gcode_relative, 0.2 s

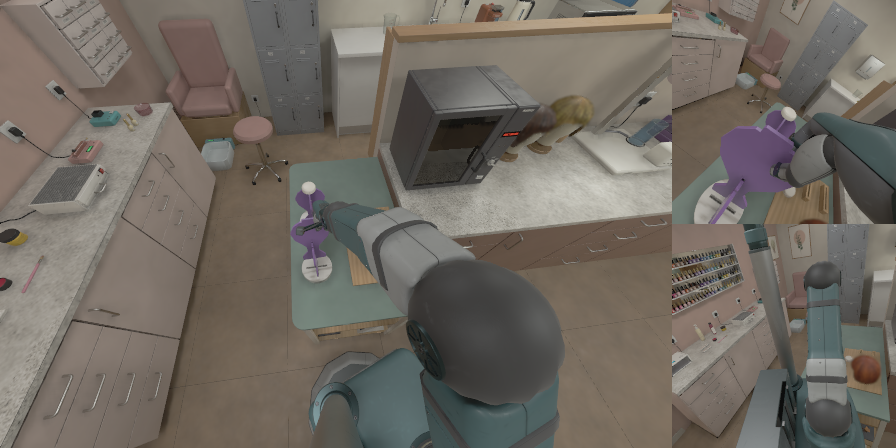R 95 609 352, -16 6 -98, 32 95 1, 1, tips 15 38 124, 20 53 126, 4 54 126. Base. Head 63 57. Camera -28 235 970, 25 48 -84, 89 -46 0

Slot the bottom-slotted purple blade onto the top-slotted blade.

G91 G1 X0.1 Y-0.3 Z-5.0 A0.0 B0.0 C0.0 S0.0
